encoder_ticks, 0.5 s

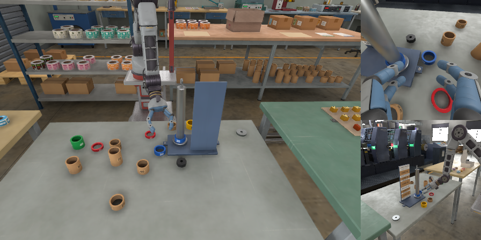R joints -13 41 134 -1 -45 90, 864 132 794, 75 18 -63, 23 -97 0, 69, tips 18 -43 146, 18 42 146, -18 42 147, -18 -43 146. Torso joints 349. Base. Camera 1618 167 1368, -82 6 -57, 5 100 2
1901,2512,3570,2038,1534,3077,69,18,-43,146,18,42,146,-18,42,147,-18,-43,146,349,0,0,2048

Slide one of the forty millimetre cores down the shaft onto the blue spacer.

1977,2532,3347,2037,1827,3081,68,18,-42,146,18,41,146,-18,42,147,-18,-42,147,349,0,0,2048
